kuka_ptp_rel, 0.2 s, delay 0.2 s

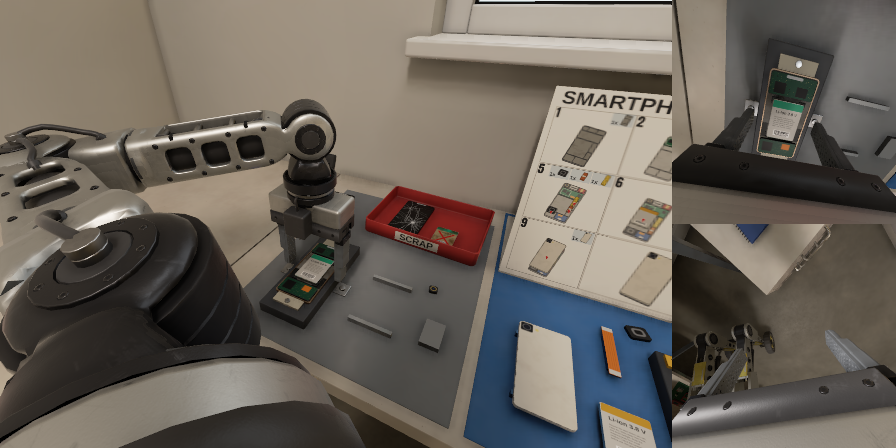R joints -46 86 74 122 103 -115 31, 283 -402 146, 0 0 -100, 0 -100 0, 110. L joints 101 113 -96 131 90 -96 52, 232 433 37, 0 0 -100, 56 -83 0, 80. Torso joints 242. Base. Head 62 34. Camera 81 78 372, 39 73 -56, 88 -47 0

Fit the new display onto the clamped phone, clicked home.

L: PTP_REL {A1 -0.08, A2 -3.11, A3 2.41, A4 -7.51, A5 0.68, A6 -2.00, A7 -4.12}
